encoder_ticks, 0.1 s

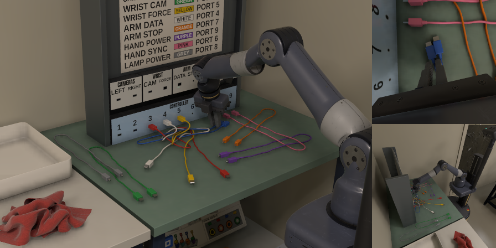R joints 1 64 47 -21 64 80, 701 -84 20, 10 -33 -94, -95 -30 0, 10. Torso joints 437. Base. Camera -599 1120 795, 71 -58 -40, -63 -78 2
2060,2776,2583,1804,2775,2957,10,437,0,0,2048

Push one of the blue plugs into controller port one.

2061,2776,2584,1804,2773,2956,10,437,0,0,2048
